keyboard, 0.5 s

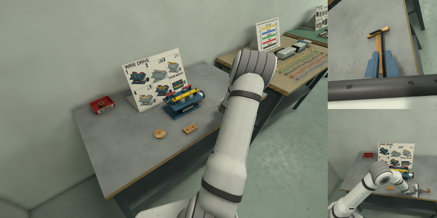R 408 653 713, 44 59 68, 51 46 -73, 12. Base. Camera 696, 0 69 73, 100 0 0

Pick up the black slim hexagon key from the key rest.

> a6 f21 w9
